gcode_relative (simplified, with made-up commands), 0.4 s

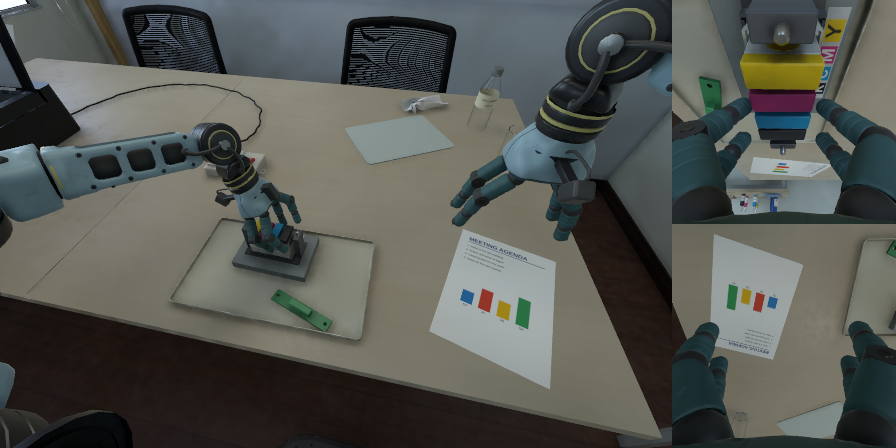R 452 -165 260, 0 0 -100, 0 100 0, 112, tips 19 -66 131, 19 66 131, -19 66 131, -19 -66 131. L 492 205 87, -2 -41 -91, 100 -5 0, 56, tips 18 36 131, 19 -36 131, -19 -41 131, -19 40 131. Base. Camera 131 16 555, 65 13 -75, 20 -98 0

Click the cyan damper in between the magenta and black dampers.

T2 G91 G1 X-1.0 Y-1.2 Z6.9 A4.5 B-0.3 C0.0 S56.0
T2 M100 (thumb) 0.0 -0.9 0.4
T2 M100 (middle) 0.0 1.9 0.0
T2 M100 (ring) 0.0 -1.6 0.0
